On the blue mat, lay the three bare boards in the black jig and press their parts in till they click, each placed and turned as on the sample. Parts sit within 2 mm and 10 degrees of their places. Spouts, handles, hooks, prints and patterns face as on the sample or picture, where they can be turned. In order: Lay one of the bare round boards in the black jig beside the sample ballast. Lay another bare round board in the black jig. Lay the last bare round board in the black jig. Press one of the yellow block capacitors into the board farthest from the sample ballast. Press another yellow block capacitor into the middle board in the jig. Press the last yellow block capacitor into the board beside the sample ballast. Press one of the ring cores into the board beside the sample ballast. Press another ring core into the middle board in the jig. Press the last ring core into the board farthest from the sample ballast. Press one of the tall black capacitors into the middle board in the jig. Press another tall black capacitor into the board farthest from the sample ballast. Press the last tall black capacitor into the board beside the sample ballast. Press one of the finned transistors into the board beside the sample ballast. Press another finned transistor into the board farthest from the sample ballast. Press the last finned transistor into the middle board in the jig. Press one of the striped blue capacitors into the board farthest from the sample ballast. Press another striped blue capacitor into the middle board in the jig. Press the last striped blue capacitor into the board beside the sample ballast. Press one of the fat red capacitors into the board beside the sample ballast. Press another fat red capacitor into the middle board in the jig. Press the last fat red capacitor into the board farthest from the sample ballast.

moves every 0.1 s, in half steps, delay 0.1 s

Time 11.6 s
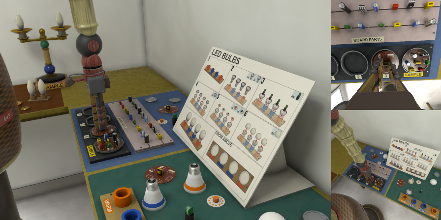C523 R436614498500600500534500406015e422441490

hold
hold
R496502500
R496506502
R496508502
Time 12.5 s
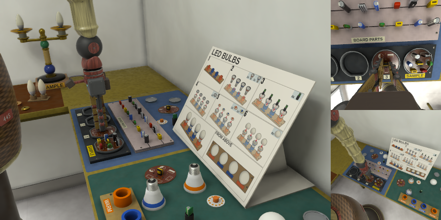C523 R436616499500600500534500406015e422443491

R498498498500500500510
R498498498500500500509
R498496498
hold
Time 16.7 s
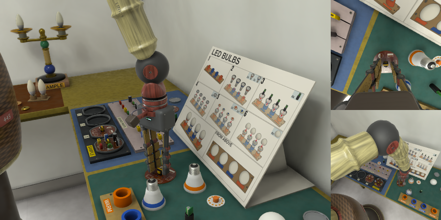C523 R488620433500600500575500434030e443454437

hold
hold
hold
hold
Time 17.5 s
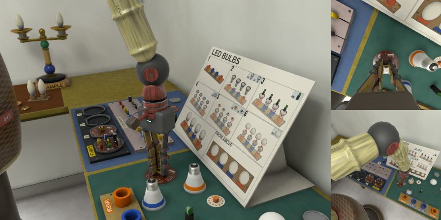C523 R488621433500600500576500435016e444456437

R498488500
R498476500
R498444498
R496418498
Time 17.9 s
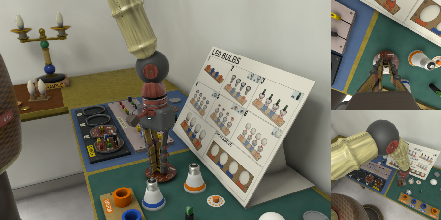C523 R488618433500600500576500435015e443454437

R494402502
R487406513500502500500
R471432538500508500500
R453462566500512502500
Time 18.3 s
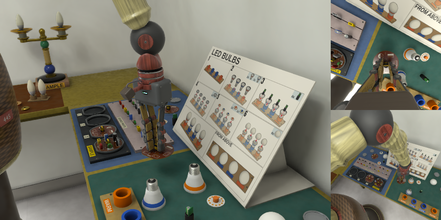C523 R487600435501600500575499434015e437439438

R433488595502514502500
R425494612502516500500
R415498619502520502500
R415498619502520502500
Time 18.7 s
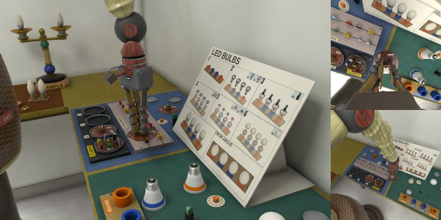C523 R474597455501600499568499426015e432432450

R413498619502520502500
R415498619502518500500
R415498619502520500500
R417498621502520502500
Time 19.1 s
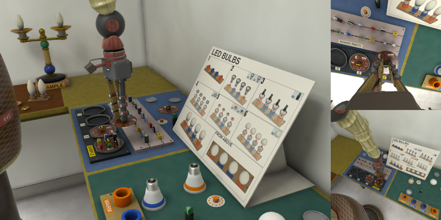C523 R457597479501600499557499418015e425429468

R415498621502520502500
R415498621502518502500
R415500619502518502500
R419504615504518502500
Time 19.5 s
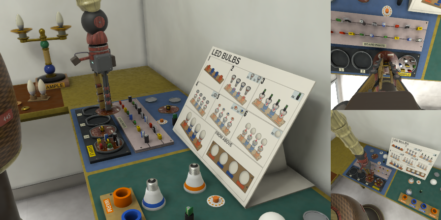C523 R440598503501600499546499411015e416427486

R430520600504518500500
R442540579502514500500
R464558549502508502500
R482564522502504502500
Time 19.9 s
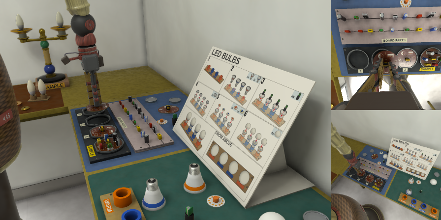C523 R427603522501600499536499407015e407431502

R494550504
R498528498
hold
hold
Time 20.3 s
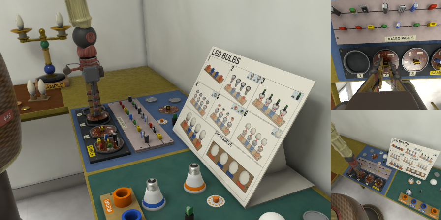C523 R427612524500600500535500406015e409440507

R498496500
hold
hold
hold
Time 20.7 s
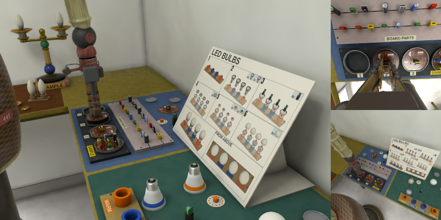C523 R426612524500600500535500406015e409441507

R498506498
R496514498
R496518498
R498512500
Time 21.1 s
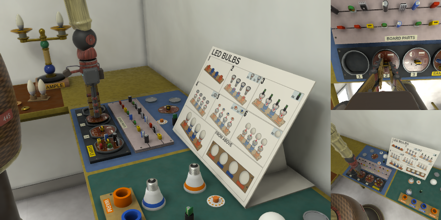C523 R426615524500600500535500406015e410442508

R498508498
R498506498
hold
hold
